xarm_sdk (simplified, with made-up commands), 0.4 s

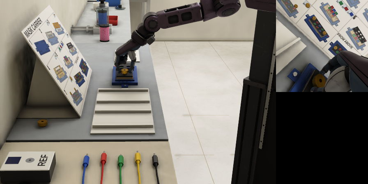R 97 -527 49, 0 0 -100, 71 -71 0, 16, tips 13 20 105, 13 59 105, 5 37 57, -8 35 51, -18 34 46. Base. Camera 1046 426 522, -67 -63 -38, -69 73 1
arm.set_servo_cartesian([97.4, -527.1, 48.5, 180.0, -0.1, 45.0])
arm.set_gripper_position(167)
arm.move_thumb(13.1, 19.7, 104.5)
arm.move_index(12.6, 59.0, 105.5)
arm.move_middle(5.4, 37.2, 57.0)
arm.move_ring(-8.1, 35.4, 50.6)
arm.move_little(-18.0, 33.8, 46.0)
base.move(0.0, 0.0, 0.0)

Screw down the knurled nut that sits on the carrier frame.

arm.set_servo_cartesian([97.6, -527.1, 48.4, 180.0, -0.1, 45.0])
arm.set_gripper_position(81)
arm.move_thumb(-3.0, 26.0, 104.6)
arm.move_index(28.3, 52.4, 105.6)
arm.move_middle(5.4, 37.2, 60.0)
arm.move_ring(-8.1, 34.4, 53.0)
arm.move_little(-17.1, 32.8, 48.0)
